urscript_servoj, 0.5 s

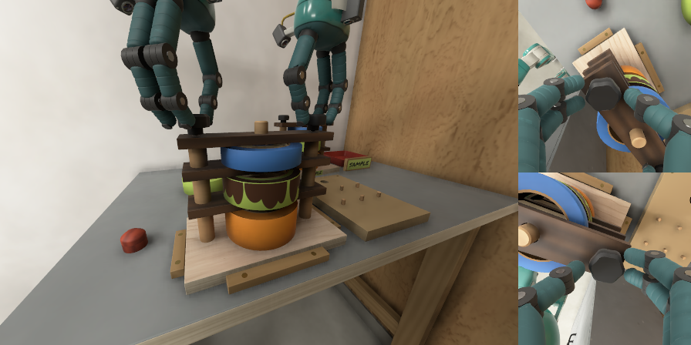R joints 111 83 -72 123 -71 91 -43, 401 -225 1013, 0 0 -100, 33 -94 0, 39, tips 0 -28 145, 12 27 146, -12 28 147. L joints 130 34 -85 94 -67 83 46, 416 -57 1015, 0 0 -100, 77 -64 0, 39, tips 0 28 146, 12 -28 147, -12 -27 147. Torso joints 433. Base. Head -25 18. Camera 188 -39 1012, 86 -39 -32, -42 -91 0
servoj([1.9370, 1.4429, -1.2638, 2.1408, -1.2434, 1.5922, -0.7591]) # right
rq_move(177) # right
set_thumb([0.000, -0.028, 0.145]) # right
set_index([0.012, 0.027, 0.146]) # right
set_middle([-0.012, 0.028, 0.147]) # right
servoj([2.2767, 0.5974, -1.4918, 1.6407, -1.1663, 1.4499, 0.7967]) # left
rq_move(177) # left
set_thumb([0.000, 0.028, 0.146]) # left
set_index([0.012, -0.028, 0.147]) # left
set_middle([-0.012, -0.027, 0.147]) # left
set_torso([0.433])
set_base([0.000, 0.000, 0.0000])
set_head([-0.4280, 0.3226])

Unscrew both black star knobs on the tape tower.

servoj([2.0285, 1.4534, -1.3730, 2.1397, -1.2285, 1.5509, 0.3823]) # right
rq_move(176) # right
set_middle([-0.012, 0.027, 0.147]) # right
servoj([2.1895, 0.5827, -1.3687, 1.6466, -1.2522, 1.5464, -0.3172]) # left
rq_move(176) # left
